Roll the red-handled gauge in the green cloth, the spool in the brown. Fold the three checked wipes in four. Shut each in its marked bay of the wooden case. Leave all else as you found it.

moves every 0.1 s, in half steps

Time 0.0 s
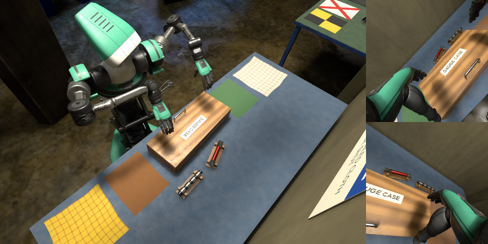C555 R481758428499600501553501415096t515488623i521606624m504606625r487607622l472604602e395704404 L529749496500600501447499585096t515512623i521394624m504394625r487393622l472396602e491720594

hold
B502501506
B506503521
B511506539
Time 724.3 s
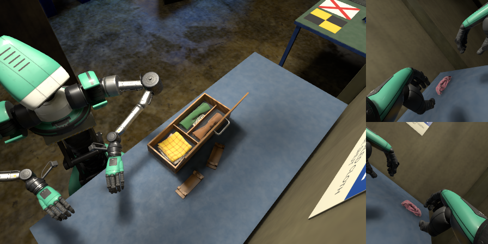C555 R382762316548579461561438451035t515522624i521572626m504572625r487572621l472575610e262720340 L426762341508579439490562578035t515478624i521428625m504428625r488428622l473425609e466717460

B507520440
B508521433
B509521433
B508519438
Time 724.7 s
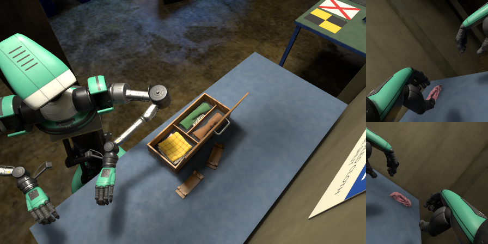C555 R368761312540579453552438440035t515522624i521572626m504572625r487572621l472575610e254720357 L416762328496579438504562579035t515478624i521428625m504428625r488428622l473425609e476717438

B506516450
B504511467
B502505486
hold
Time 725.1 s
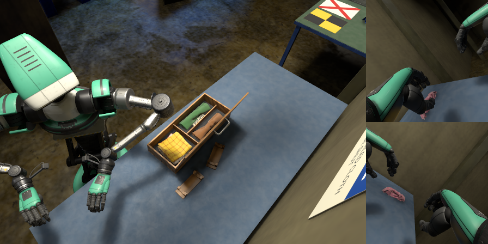C555 R362762311536579450547439436035t515522624i521572626m504572625r487572621l472575610e251720367 L411762323491579439511562578035t515478624i521428625m504428625r488428622l473425609e480717425

hold
hold
hold
hold
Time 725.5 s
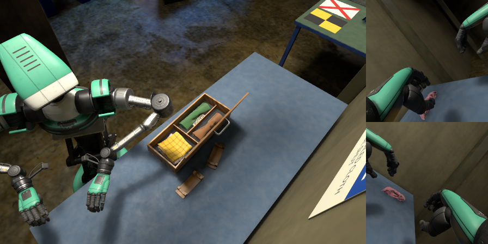C555 R361762311536579450547438436035t515522624i521572626m504572625r487572621l472575610e251720367 L410762323491579439511562578035t515478624i521428625m504428625r488428622l473425609e480717425

L506504495
L512508490497500500500
L525516477496500501500
L539524466493500501500
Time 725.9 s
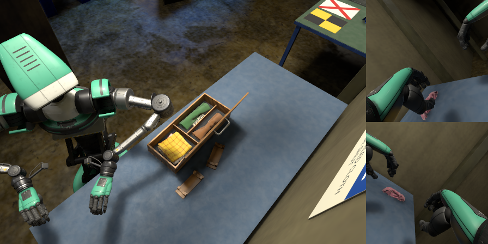C555 R361762311536579450547438436035t515522624i521572626m504572625r487572621l472575610e251720367 L414764320491577437511563577035t515478624i521428625m504428625r488428622l473425609e480719425

L549530455491500502500
L555534450491500502500
L558538448491500502500e498524488
L558538448490500500500
